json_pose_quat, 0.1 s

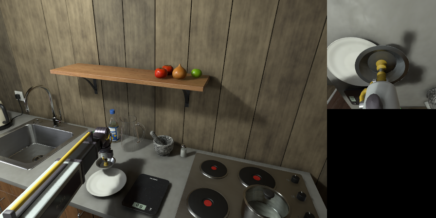R 377 545 49, 0 0 -100, 52 86 0, 0. Camera 265 -372 761, 41 82 -40, 90 -44 2
{"arm": {"position": [0.377, 0.545, 0.049], "rotation": [0.001, 0.268, 0.963, 0.001], "gripper": 0.000}}

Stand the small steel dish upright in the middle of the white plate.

{"arm": {"position": [0.382, 0.503, 0.043], "rotation": [0.002, 0.268, 0.964, 0.000]}}
